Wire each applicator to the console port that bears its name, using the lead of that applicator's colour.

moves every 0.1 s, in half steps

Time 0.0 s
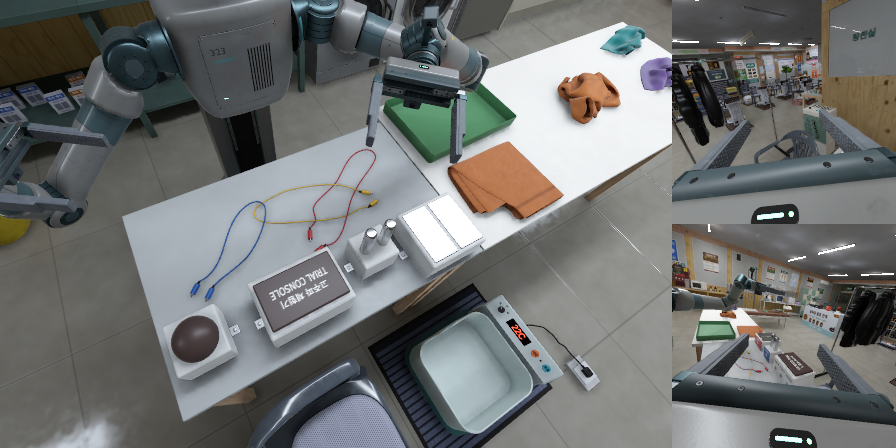C562 R409616332600507498499497400128e336692359 L541596336484507402401498516128e603638451

R500498502 L500498502500500500460
L500500500504500499460
L499502496508500500460
L497514478515498501460
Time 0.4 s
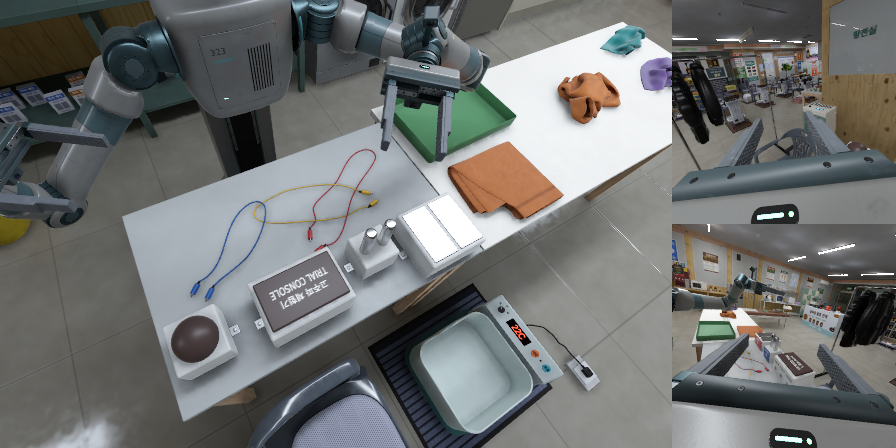C562 R409616332600507498499497400128e336692359 L541596335484510402401497516064e603637450

R499498504 L493532452520498499460
L487558427524496498477
L482580408526496498500
L473602404529496499500
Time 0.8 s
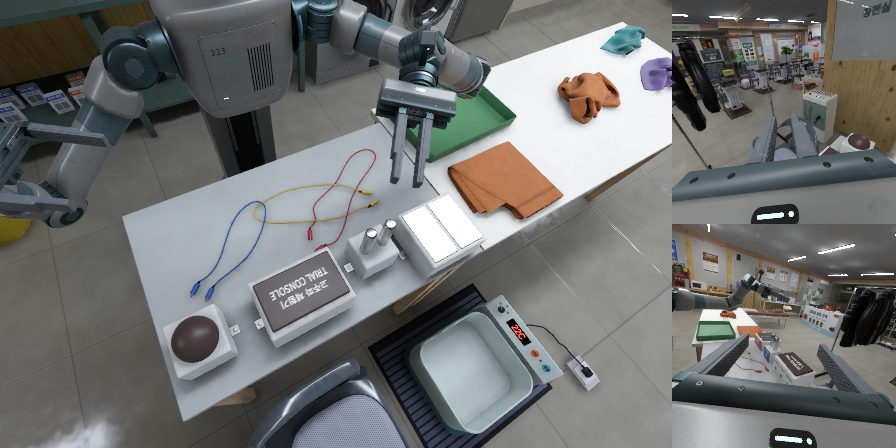C562 R408616332600507498499497400128e336692359 L539606323486523404401496513026e600635441

L467616411529496499500
L459626430529496499500
L452634452528496497500e459542432
L445638478526496498500
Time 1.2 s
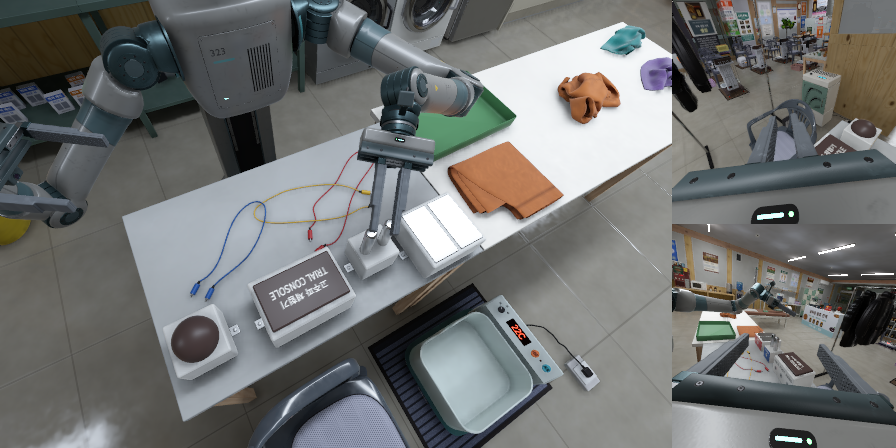C562 R408616332600507498499497400128e336692359 L532626311488538408401494511026e594639428

L441642502526494498500
L439638527526494498500
L437634548528494497500
L438626566529494499500
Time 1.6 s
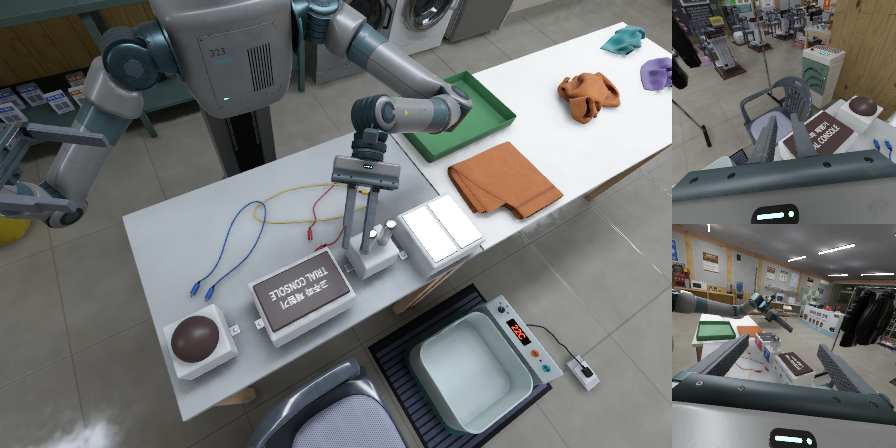C562 R408616332600507498499497400128e336692359 L523648315491551414400494507026e589647422

L438620578529494499500
L441616590528494497500
L441610598528496497500e476544487
L442604604528496497500
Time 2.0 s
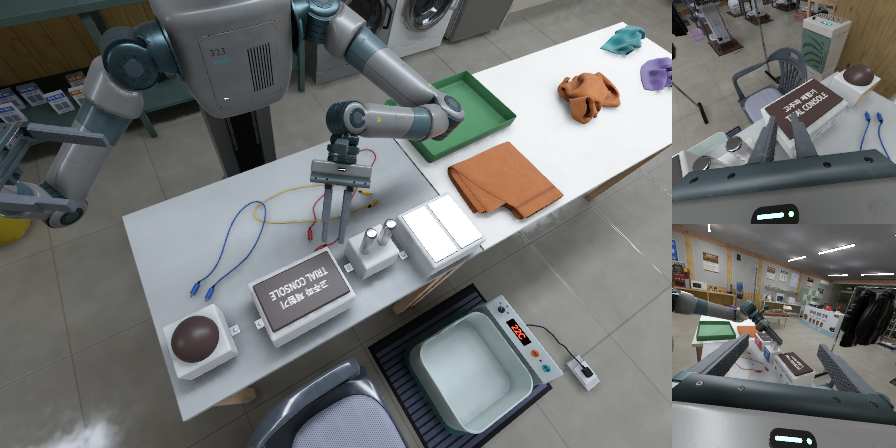C562 R408616332600507498499497400128e336692359 L513667329494563423400495503026e586653420

L446602609528494497500
L448600611528494497500
L449598613528494497500
L455594607528494497500
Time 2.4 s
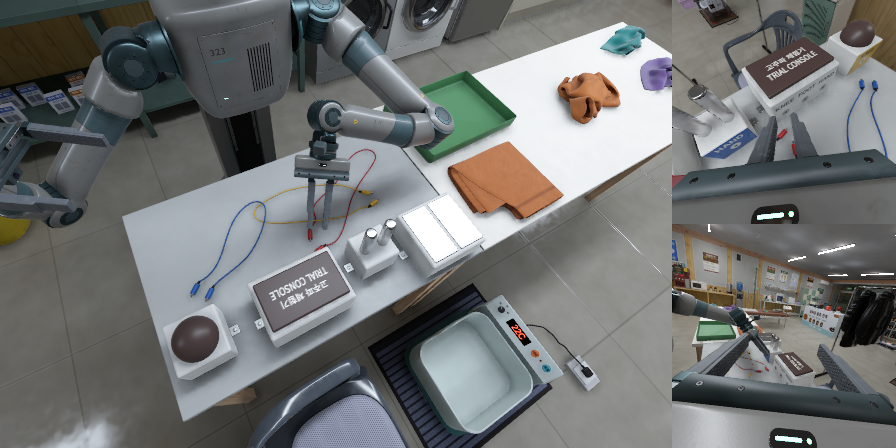C562 R408616332600507498499497400128e336692359 L504683346498574433400496499026e582660418

L461590598528492497500
L470578575528492495500
L479566552528492495500e475506471
L487548530524494496500e484480469
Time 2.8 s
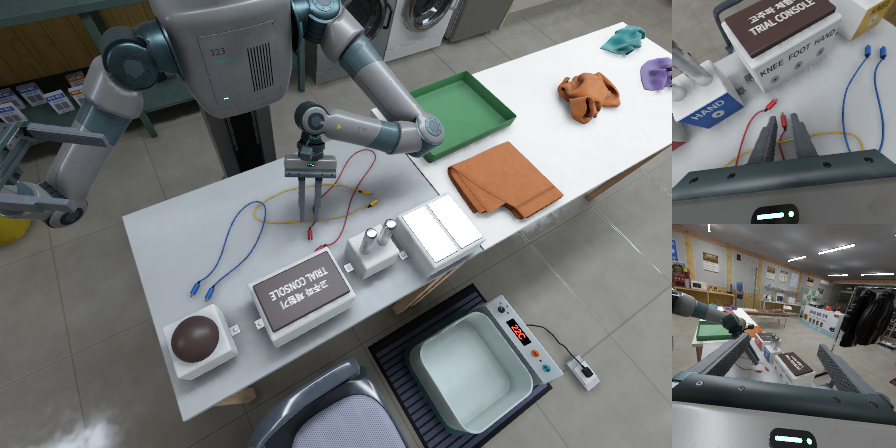C562 R408616332600507498499497400128e336692359 L499696357502583444400498494026e577666415

L495528514520494497500e495464470
L497514507514496499500e497468478
hold
hold
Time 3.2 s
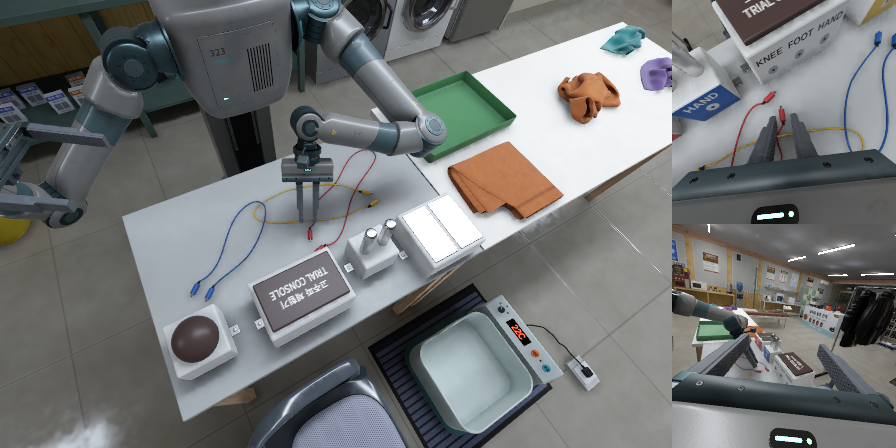C562 R408616332600507498499497400128e336691359 L499699358504587451400500492026e576661411

L500498502502500500500
L500498502
hold
L502502501
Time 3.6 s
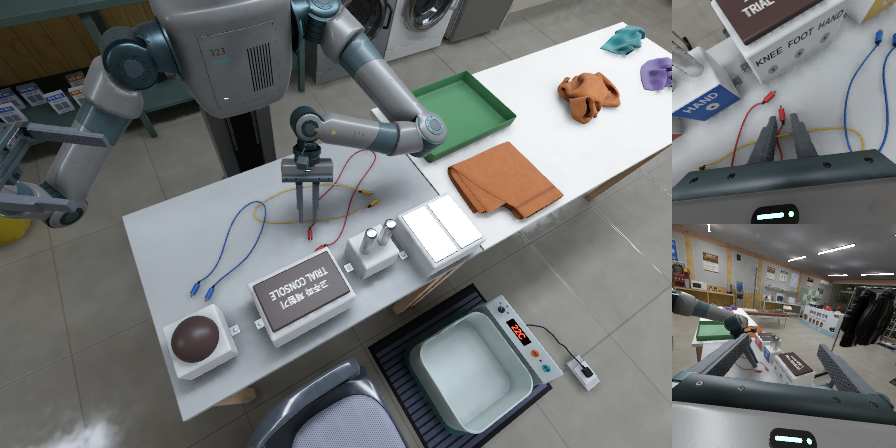C562 R408616332600507498499497400128e336692359 L499699358504587452400500492026e576661410

L506514499
L509526494
L510536489500498500500
L509540488
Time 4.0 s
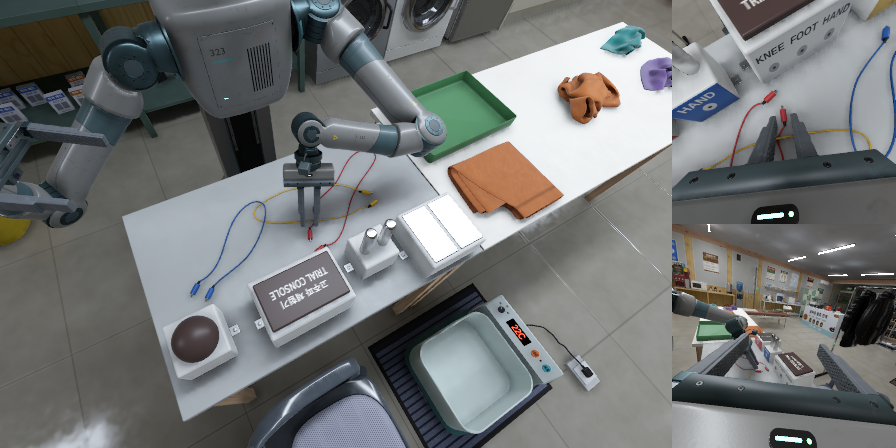C562 R408616332600507498499497400128e336692359 L500703357504587452400500491026e576662412

L505542485
L504540483
L503532485
L502522489
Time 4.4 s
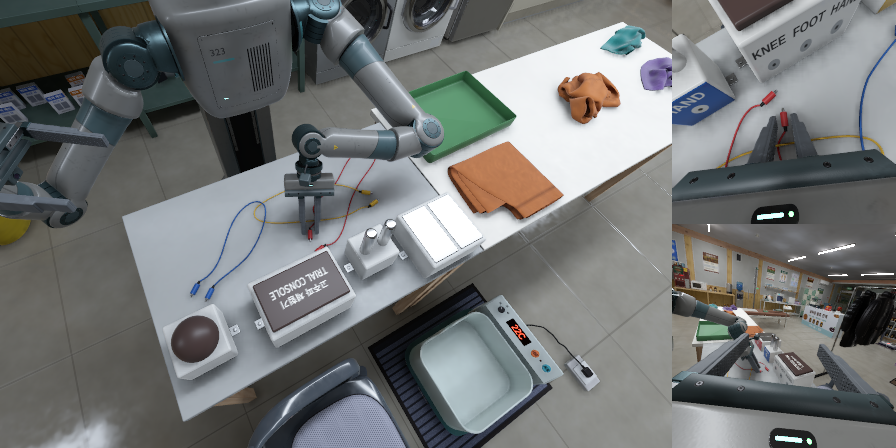C562 R408616332600507498499497400128e336692359 L501709354505588452400500491026e576666414

L501512496
hold
hold
L500500502
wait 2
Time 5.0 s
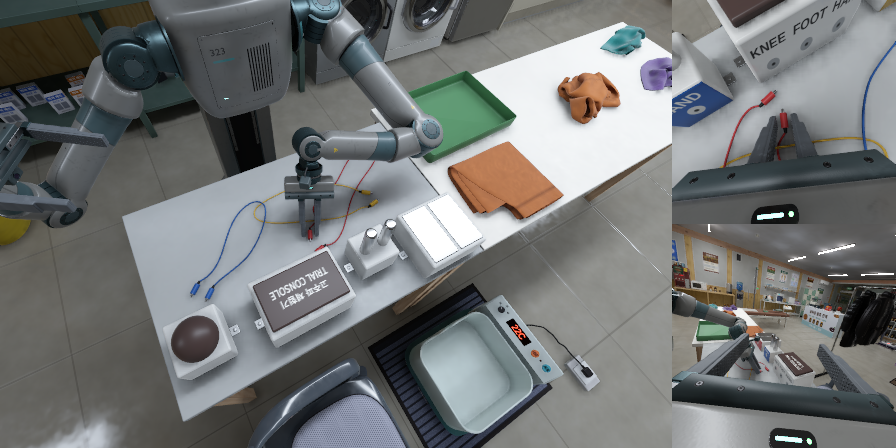C562 R408616332600507498499497400128e336692359 L501710353504587452400500491026e576667414

hold
hold
L501496504
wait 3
L500498502500500500474
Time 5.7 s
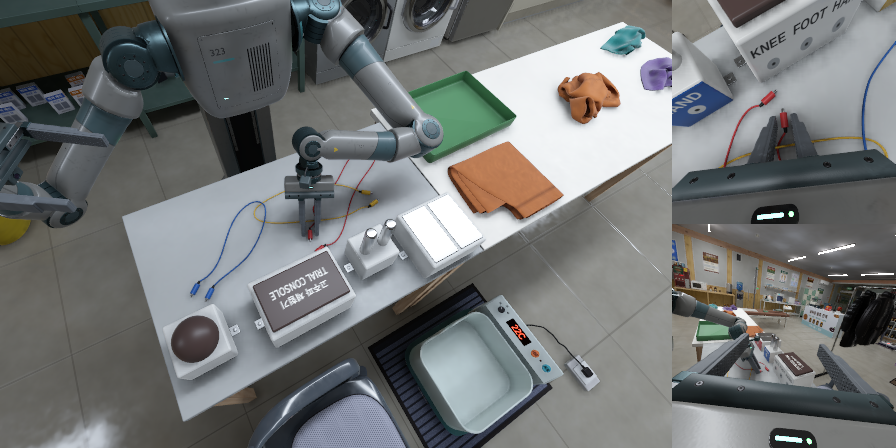C562 R408616332600507498499497400128e336692359 L501710353504587452400500491026e576667414

hold
hold
hold
hold
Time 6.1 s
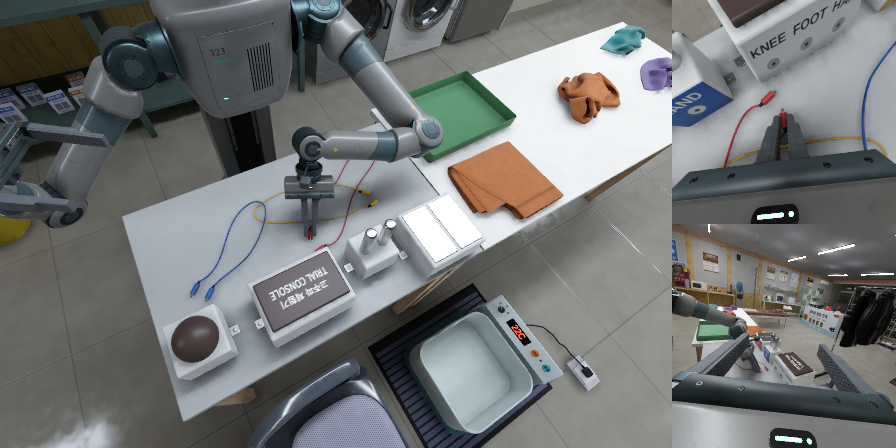C562 R408616332600507498499497400128e336692359 L501710353505588452400500491012e576667414

L500494502500496500500
L500488502500490500500
L488470495500484500500
L469446481500478500500e460448425
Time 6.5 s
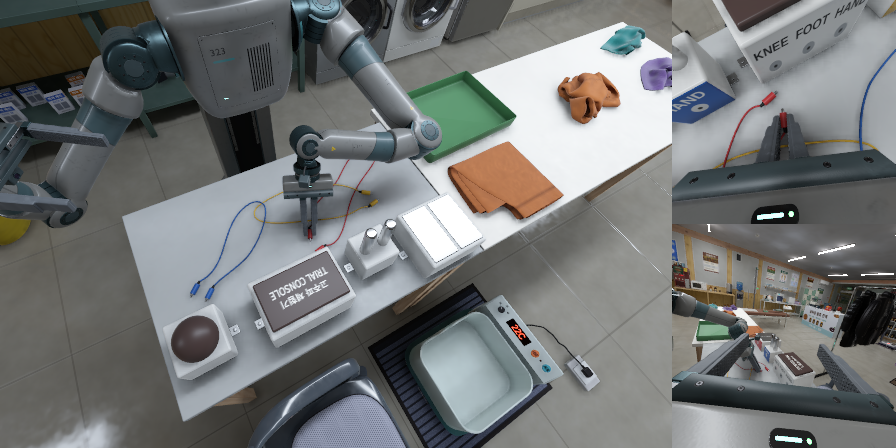C562 R408616332600507498499497400128e336692359 L500708353507588452401500486012e575666412

L441438460500472500500e439408389
L416442440500470500500e409376365
L410466423500470500500e396380375
L417488411500470500500e394418398
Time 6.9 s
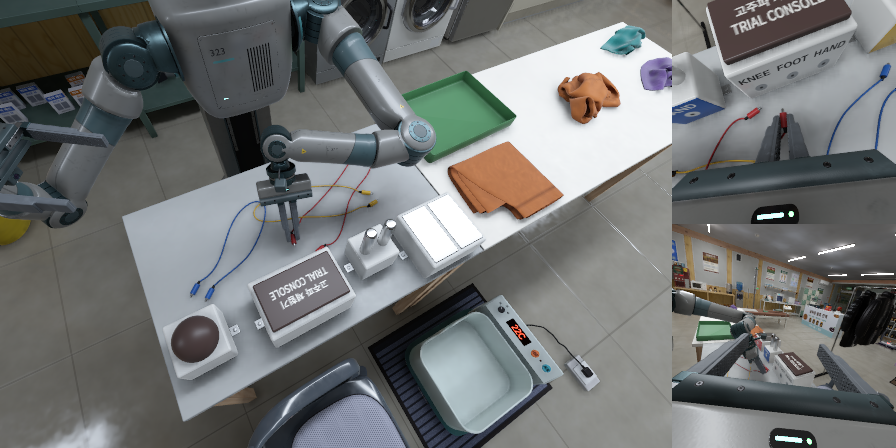C562 R408616332600507498499497400128e336692359 L487700343515588454405501470012e562650393

L446504412498470500500
L478510423499470502500
L501510444498474500500
L509504467498478500500
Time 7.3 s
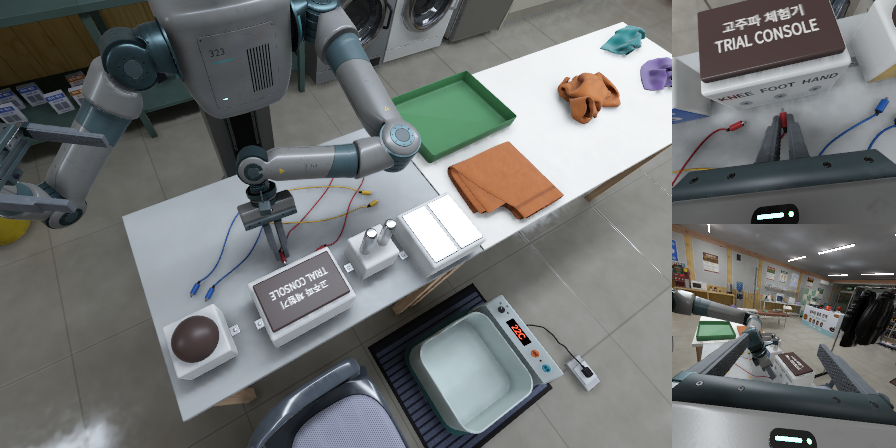C562 R408616332600507498499497400128e336691359 L483702331522588457411500455012e550646384

L507502484498484500500
hold
hold
hold
L502498501
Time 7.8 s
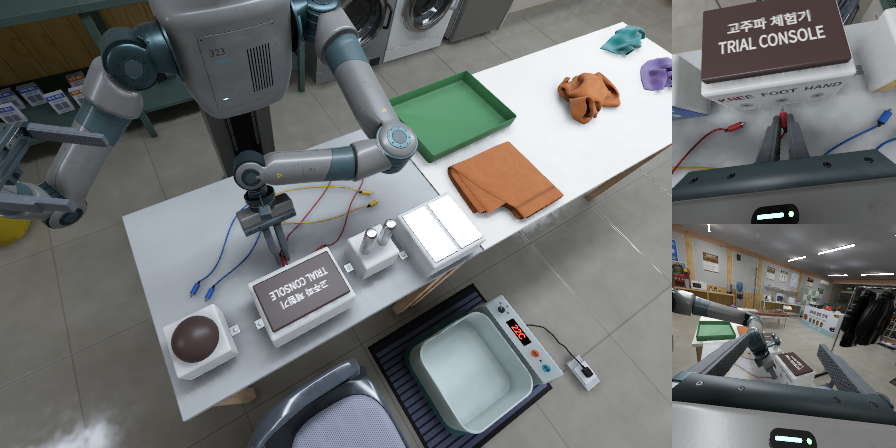C562 R408616332600507498499497400128e336691359 L484702329524588458413500450012e548646383

L505498497
L508498490
L511498485
L512498483498502500500
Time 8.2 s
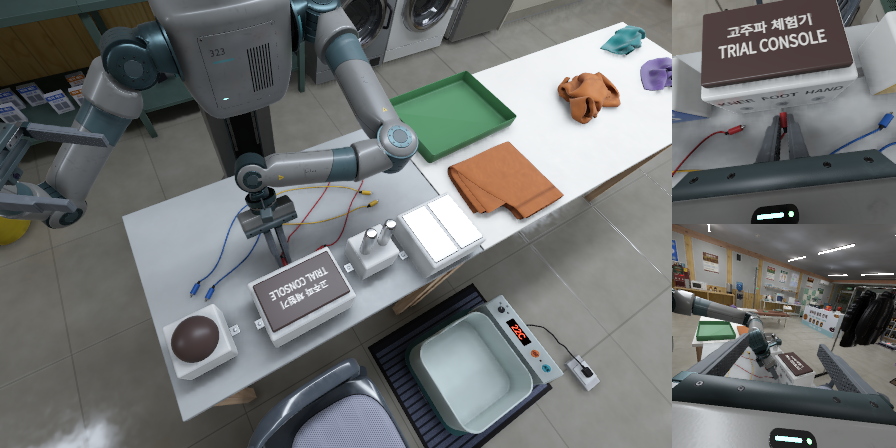C562 R408616332600507498499497400128e336691359 L485702327524588458413500450012e549646384

L512498481
L513498478
L518498473
L523496466
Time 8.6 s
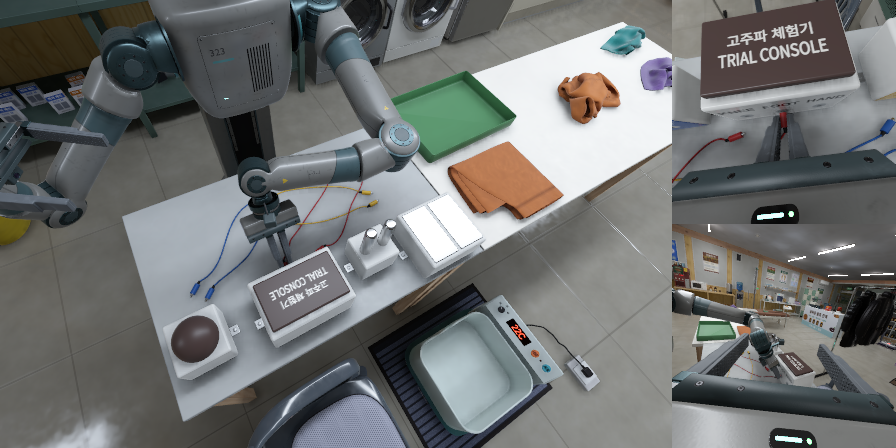C562 R408616332600507498499497400128e336691359 L487702324523588458413500451012e550645384

L521498468
L515498478
L508498490
L502498501
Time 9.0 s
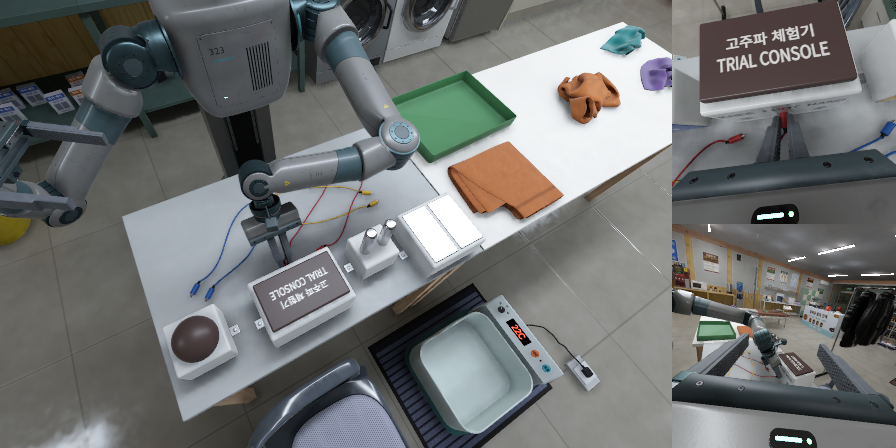C562 R408616332600507498499497400128e336692359 L487702323523589460413500451012e550645384

L499498504
L499498504495500497500
hold
hold
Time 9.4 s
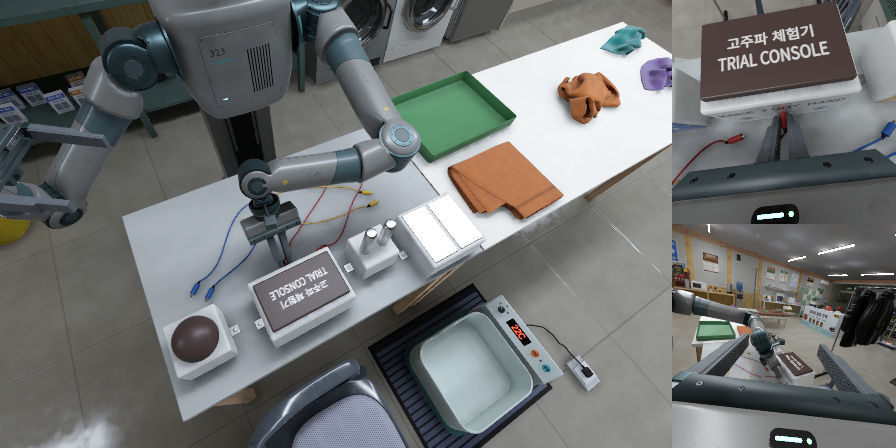C562 R408616331600507498499497400128e336692359 L487702324524588458413500451012e550645384

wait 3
L501496504
L499496504
hold
hold
L499496504500500500514
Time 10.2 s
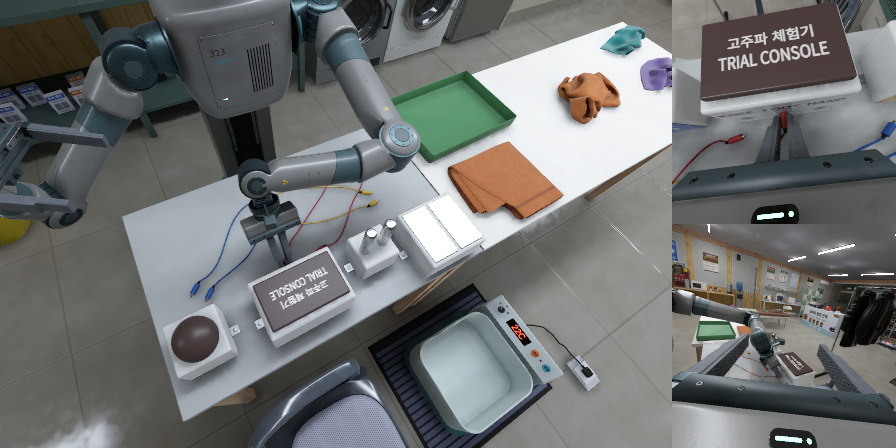C562 R408616332600507498499497400128e336691359 L487702324524587458413500451012e550645384

hold
hold
hold
L501498504500504500500
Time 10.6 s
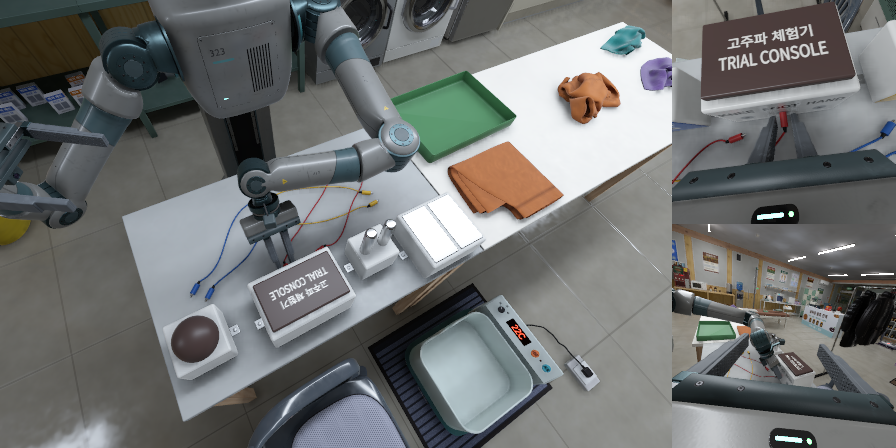C562 R408616332600507498499497400128e336691359 L487702324524587458413500451026e549645384

L499494506498512500500
L490480511498522500500
L473460515498532500500
L441448512500538500500
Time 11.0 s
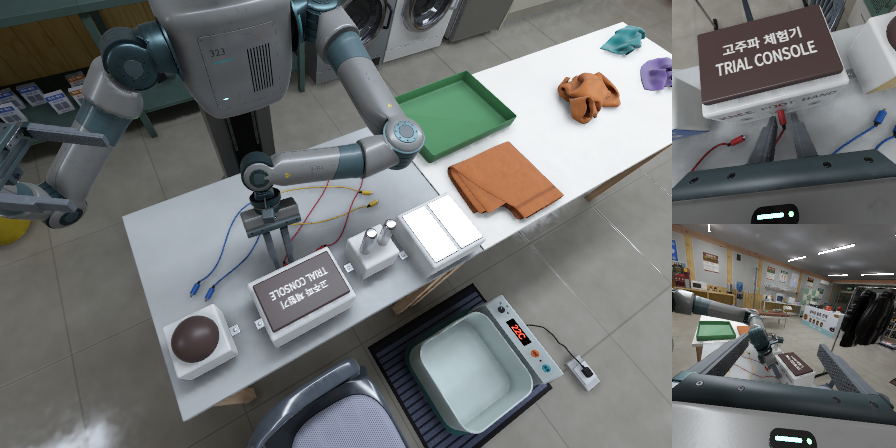C562 R409616332600507498499497400128e336691359 L484699325519587455408500462026e552643385

L404446502500540498500
L374456489500542498500
L356472474500542500500
L352490465498542500500
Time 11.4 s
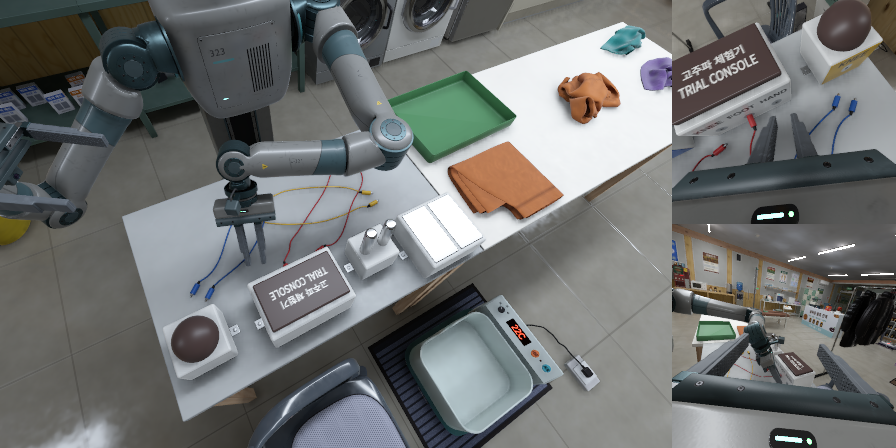C562 R408616332600507498499497400128e336692359 L468693324510587452402501481026e543638379

L356504458498542500500
L371518459498542500500
L390530460498542500500
L416538466499542502500
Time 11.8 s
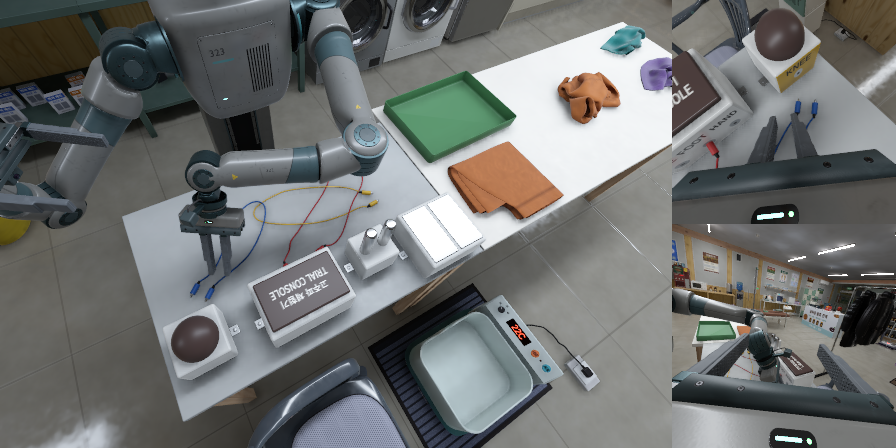C562 R408616332600507498499497400128e336691359 L444696316498587451400501507026e529638374

L445538476499542502500
L472532484497538503500
L488520493498532500500
L495512497498522500500
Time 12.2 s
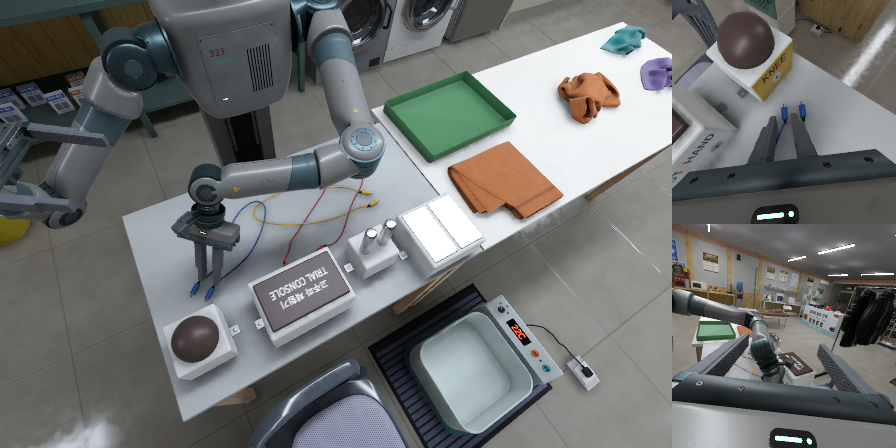C562 R409616332600507498499497400128e336691359 L439701313487587452404501527026e528641374

hold
L500500502
hold
hold
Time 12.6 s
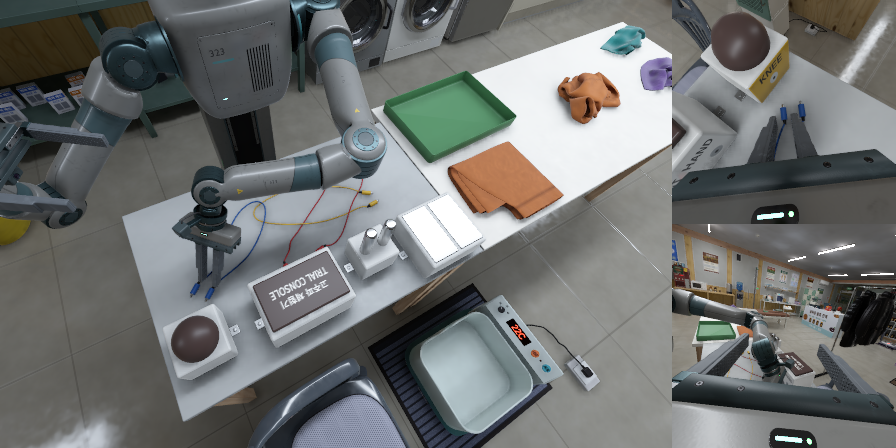C562 R408616332600507498499497400128e336691359 L439701313485586452405501530026e529641375

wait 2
L500498502500502500500
L500506498
L497524488500502502500
L494538483500502502500
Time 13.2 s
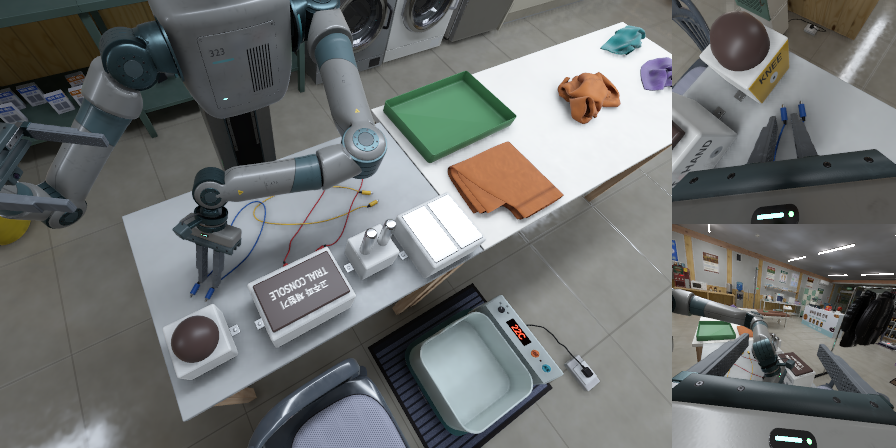C562 R408616332600507498499497400128e336691359 L439702312485587452405500531026e529641375

L493544477
L493538481
L496530484
L498518492
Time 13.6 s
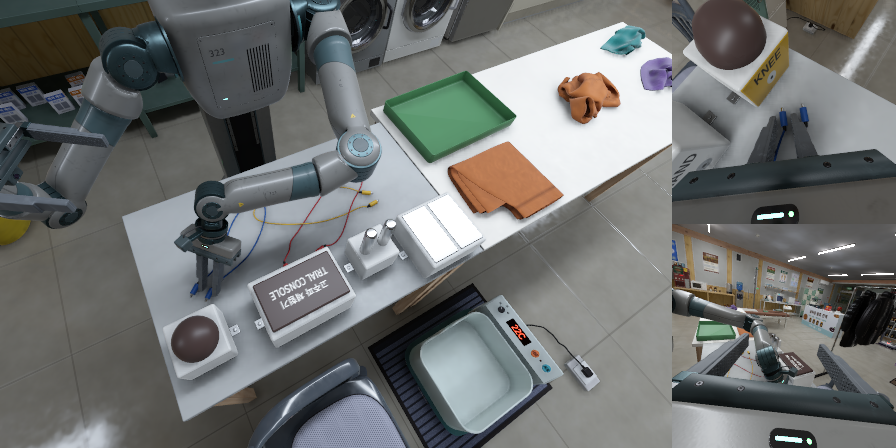C562 R408616332600507498499497400128e336691359 L438709309484587453405500531026e526645375

hold
hold
hold
hold
L500498502500500500474
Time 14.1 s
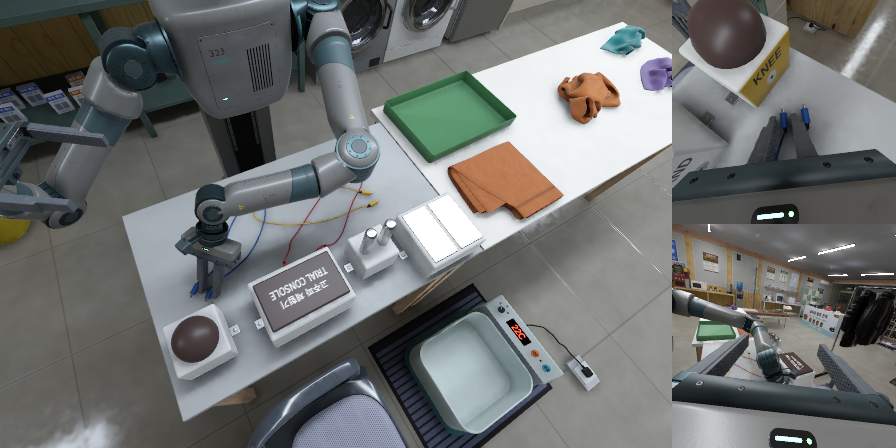C562 R408616332600507498499497400128e336691359 L438710308484587453405500531026e526646375

hold
hold
hold
L500494502500496500500
L500490502500486500500
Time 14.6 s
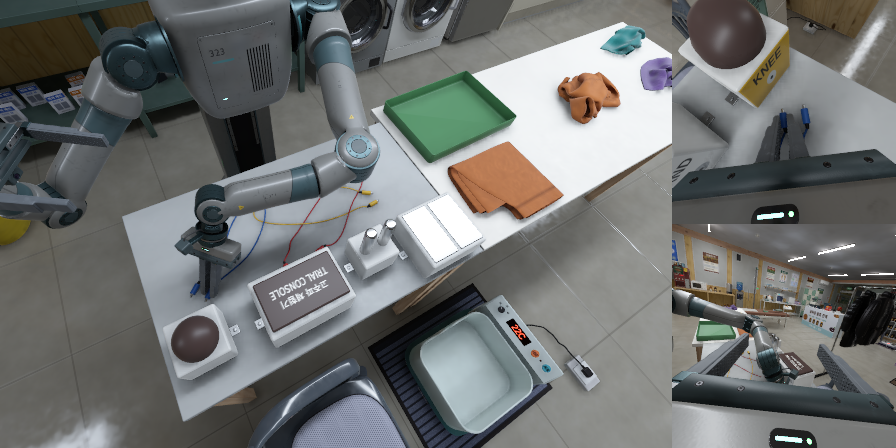C562 R408616332600507498499497400128e336691359 L438710308484587453405500531012e526646375

L506474509500474500500
L519454520500464500500
L540440540500456500500e506484499
L568440560500452498500e532480505
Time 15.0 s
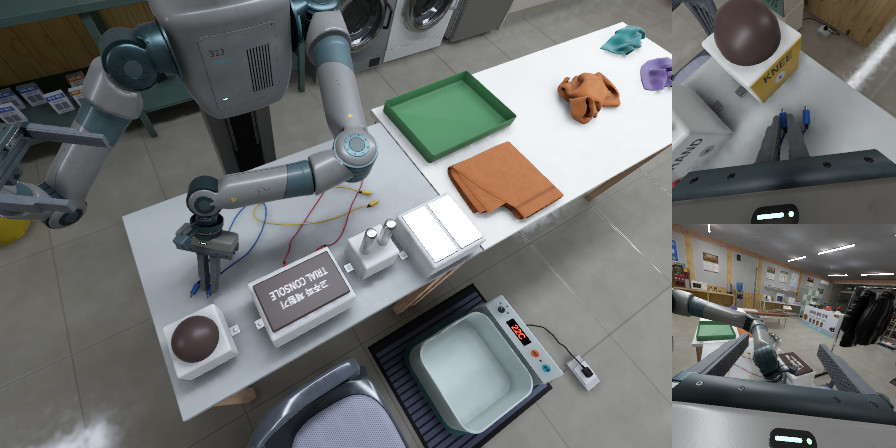C562 R408616332600507498499497400128e336691359 L440705310492587451401499515012e525644374

L592452577500450498500e548490511
L608470583500450498500
L613492570500450500500
L609508544500450500500
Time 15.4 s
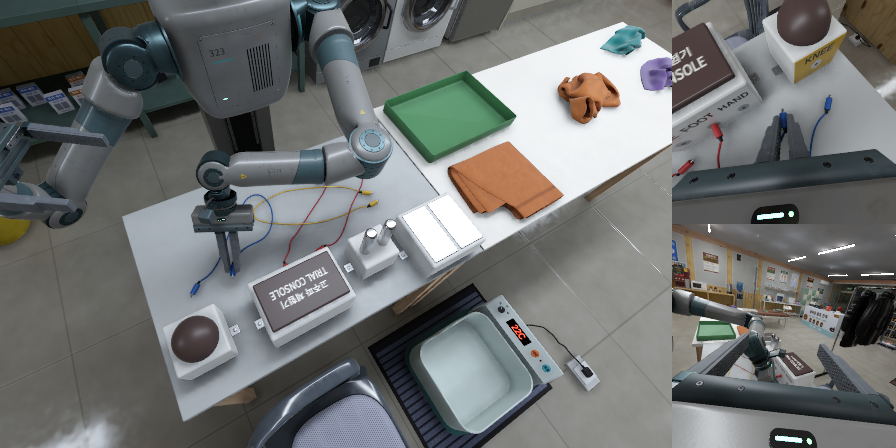C562 R408616332600507498499497400128e336691359 L455699322506586450401499488012e534643377

L592518515502450500500
R500498502 L568518490501450498500
L543512482501454498500
L523504482500462498500
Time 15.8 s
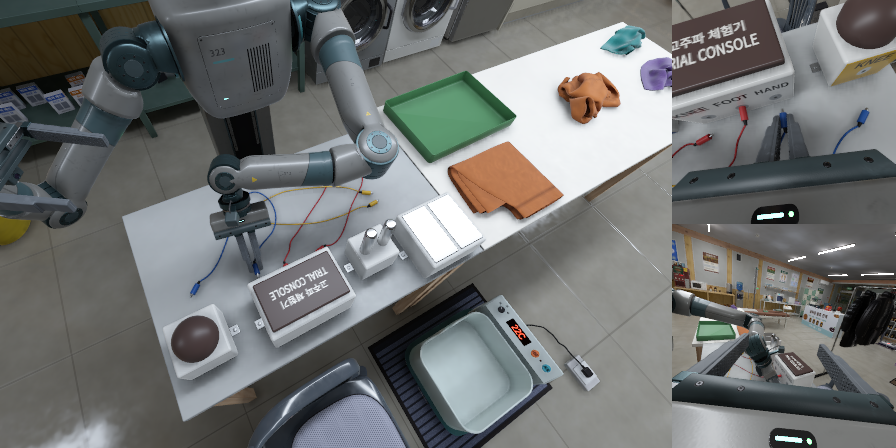C562 R409616332600507498499497400128e336691359 L467702322517587453407500464012e536646378

L510500491500474498500
hold
L502498501498494500500
hold
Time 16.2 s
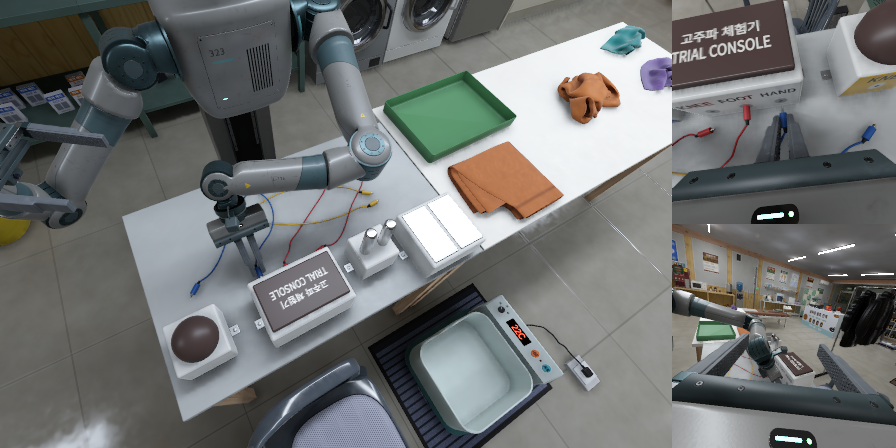C562 R408616332600507498499497400128e336691359 L469702320525586456413500451012e533646377

hold
L500498502500500500500
hold
L505498497
L510498489500498500500
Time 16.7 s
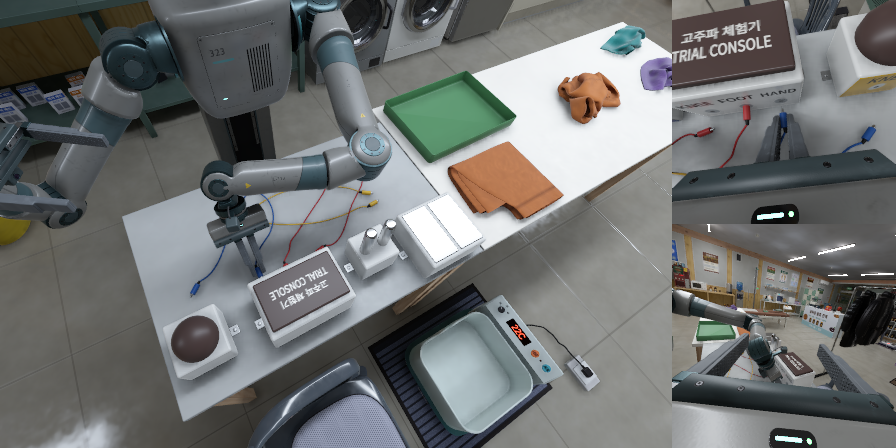C562 R408616332600507498499497400128e336691359 L469702320525586456413500451012e533646377

L513500485
L512500483
L512498483
L514496480
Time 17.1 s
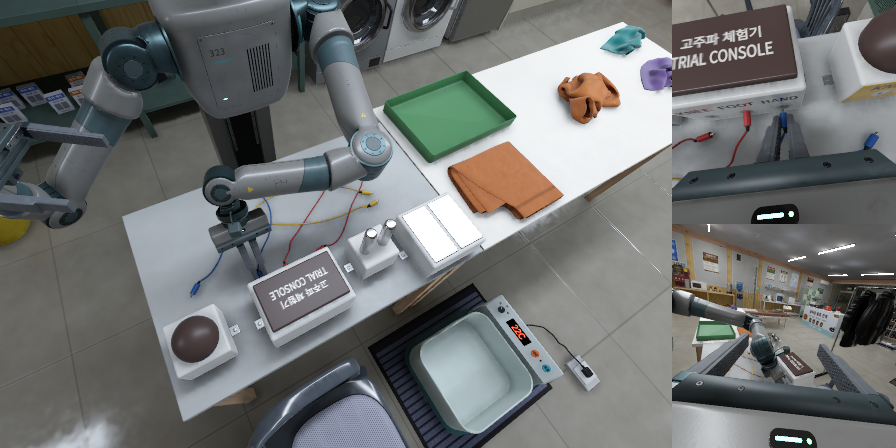C562 R408616332600507498499497400128e336691359 L470702317525587457413500450012e533646377

L518496471
L522498464
L521498466
L515498478
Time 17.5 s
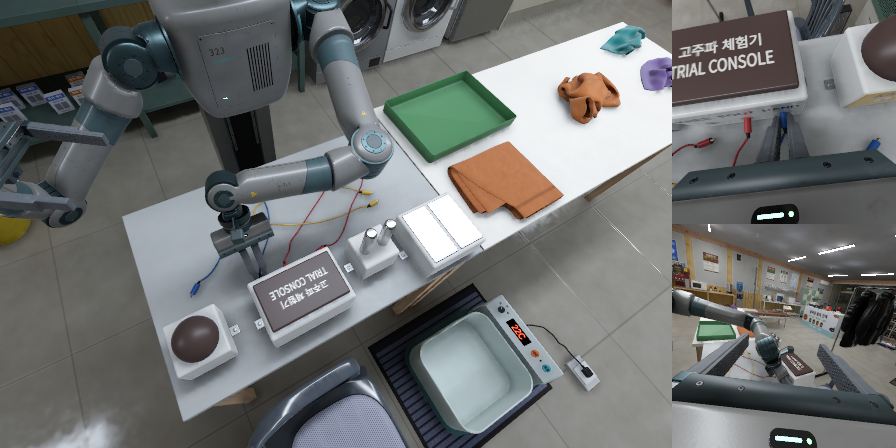C562 R408616332600507498499497400128e336691359 L472702315524588459413501451012e533645377

L508498490
L500498502
L499498504
L499498504493500497500
